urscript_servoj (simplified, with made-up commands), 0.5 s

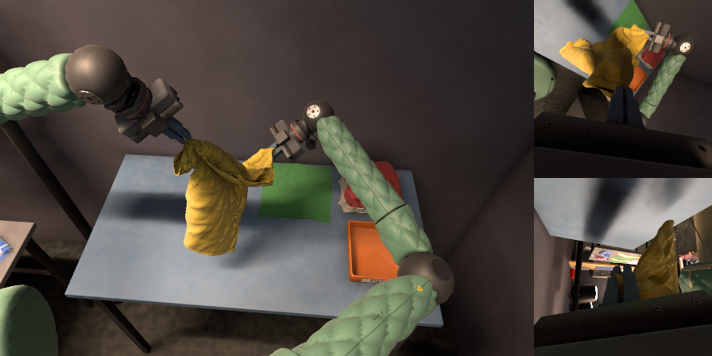R joints 65 50 -58 90 126 -89 90, 789 -240 263, -33 74 -59, -83 -53 -20, 4. L joints 100 24 -61 120 93 -92 -53, 568 -105 572, 29 -41 -87, 40 -77 50, 3. Torso joints 679. Base. Camera 44 -324 1097, 63 6 -77, 8 -100 -1
right: servoj([1.1302, 0.8647, -1.0144, 1.5626, 2.1947, -1.5492, 1.5764])
right: rq_move(246)
left: servoj([1.7375, 0.4204, -1.0698, 2.0977, 1.6225, -1.5977, -0.9283])
left: rq_move(248)
set_torso([0.679])
set_base([0.000, 0.000, 0.0000])

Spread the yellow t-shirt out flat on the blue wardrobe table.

right: servoj([1.2955, 0.7858, -1.0929, 1.4742, 2.0793, -1.6674, 1.4244])
right: rq_move(241)
left: servoj([1.7680, 0.4156, -1.1105, 2.1717, 1.5570, -1.6345, -1.0003])
left: rq_move(241)
set_base([0.000, 0.000, -0.0004])
